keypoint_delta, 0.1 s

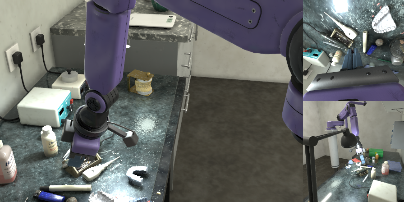R -170 514 609, -37 89 26, 4 30 -95, 6. Camera 583, 0 51 86, 100 0 0

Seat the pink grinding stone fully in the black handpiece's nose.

R482502496489500487500500502
